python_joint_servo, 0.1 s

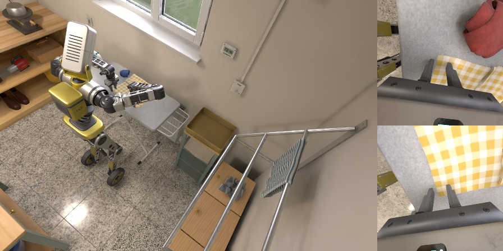R joints 102 38 -128 123 -101 60 -3, 343 -148 900, 4 0 -100, 100 -2 4, 31. L joints 70 37 -91 119 -112 86 172, 348 104 900, 4 0 -100, 100 -1 4, 31. Torso joints 462. Base. Camera -449 -926 2195, 56 20 -80, 55 -82 18
right.servo_j([1.787, 0.658, -2.227, 2.150, -1.761, 1.039, -0.058])
right.gripper.move(0.031)
left.servo_j([1.226, 0.652, -1.581, 2.082, -1.956, 1.507, 3.000])
left.gripper.move(0.031)
torso.move(0.462)
base.move(0.000, 0.000, 0.000)

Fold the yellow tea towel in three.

right.servo_j([1.779, 0.654, -2.229, 2.145, -1.769, 1.035, -0.054])
left.servo_j([1.221, 0.651, -1.586, 2.078, -1.963, 1.502, 2.998])
